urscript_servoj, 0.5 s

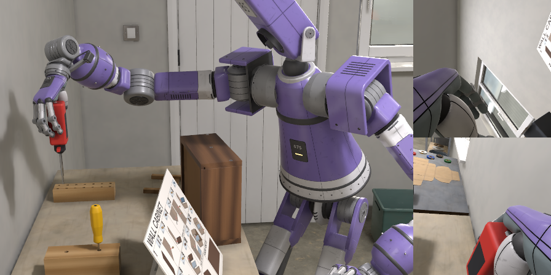R joints 103 55 -42 66 87 -85 -4, 597 -366 395, -4 26 -96, 96 27 3, 31, tips -6 22 120, 24 63 124, 6 73 126, -15 67 122. L joints 4 44 -37 90 -117 -74 142, 386 299 61, 96 15 -25, -26 10 -96, 34, tips 15 -22 124, 21 -71 125, 4 -72 126, -13 -72 121. Torso joints 447. Base. Camera 1413 801 791, -73 -62 -29, -64 77 -1
servoj([1.7984, 0.9661, -0.7368, 1.1546, 1.5158, -1.4862, -0.0754]) # right
rq_move(172) # right
set_thumb([-0.006, 0.022, 0.120]) # right
set_index([0.024, 0.063, 0.124]) # right
set_middle([0.006, 0.073, 0.126]) # right
set_ring([-0.015, 0.067, 0.122]) # right
servoj([0.0714, 0.7745, -0.6424, 1.5782, -2.0456, -1.2846, 2.4845]) # left
rq_move(164) # left
set_thumb([0.015, -0.022, 0.124]) # left
set_index([0.021, -0.071, 0.125]) # left
set_middle([0.004, -0.072, 0.126]) # left
set_ring([-0.013, -0.072, 0.121]) # left
set_torso([0.447])
set_base([0.000, 0.000, 0.0000])

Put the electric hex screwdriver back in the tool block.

servoj([1.7973, 0.9729, -0.7340, 1.1612, 1.5193, -1.4878, -0.0745]) # right
rq_move(211) # right
set_thumb([0.008, 0.069, 0.101]) # right
set_index([0.020, 0.041, 0.114]) # right
set_middle([0.005, 0.054, 0.119]) # right
set_ring([-0.012, 0.059, 0.119]) # right
servoj([0.0675, 0.7747, -0.6424, 1.5827, -2.0472, -1.2877, 2.4804]) # left
rq_move(163) # left
set_base([0.033, 0.032, -0.0002])
